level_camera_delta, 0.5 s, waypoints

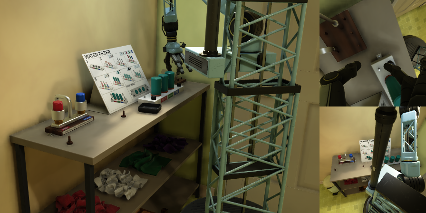R 99 439 2121, 11 99 2, 56 -5 -83, 63, tips 0 -45 176, 30 124 157, 0 42 178, -30 124 157. Camera 1400, 1 30 95, 100 -3 0

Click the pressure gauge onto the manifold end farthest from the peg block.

R443484633529467470501t500501500i500500499m500500500r500500500
